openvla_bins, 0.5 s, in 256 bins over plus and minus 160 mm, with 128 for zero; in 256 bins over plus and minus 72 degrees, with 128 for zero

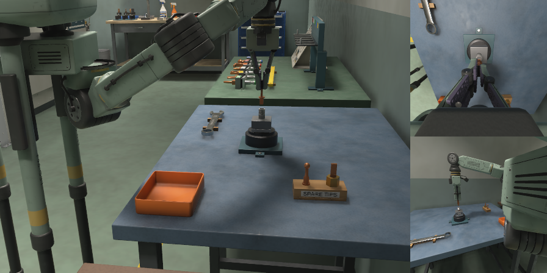R 156 -147 1194, 2 95 32, 98 3 -17, 4. Base. Camera 1292, -2 -95 -32

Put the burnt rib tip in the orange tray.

85 145 72 129 128 128 0 128 128 128
